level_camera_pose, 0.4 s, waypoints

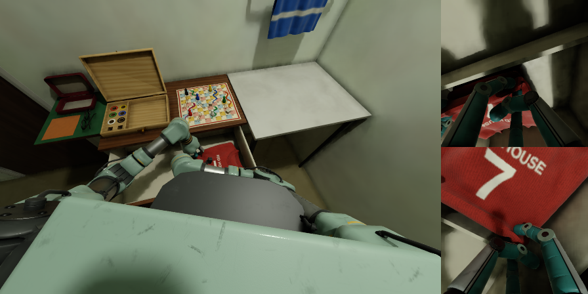R -91 700 238, 15 98 13, 25 9 -96, 16, tips 0 28 102, 10 1 144, -10 0 144. L -128 700 385, 17 98 4, -40 3 91, 16, tips 0 -28 102, 9 -1 144, -10 0 144. Base. Head 8 58. Camera 768, 0 85 53, 100 0 0
R477675309515598513525509404016t500500500i500500500m500500500 L468675346517598504460503591016t500500500i500500500m500500500 B500500500 E500500

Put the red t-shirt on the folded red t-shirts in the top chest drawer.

R477675309515598513525509404001t500500499i487498494m512499494 L468675346517598504460503591033i510490502m490488503
